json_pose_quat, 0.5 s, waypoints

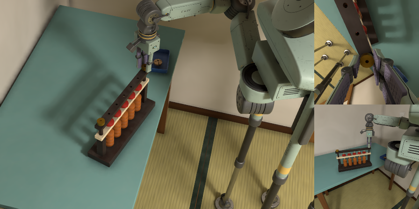R 554 -264 974, 0 0 -100, 47 -88 0, 25. Base. Camera 886 1044 2300, -19 -63 -75, -98 21 7
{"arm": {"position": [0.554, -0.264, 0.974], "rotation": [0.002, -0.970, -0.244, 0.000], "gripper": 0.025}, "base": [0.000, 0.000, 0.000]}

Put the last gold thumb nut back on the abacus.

{"arm": {"rotation": [0.001, -0.956, 0.294, 0.000], "gripper": 0.020}}
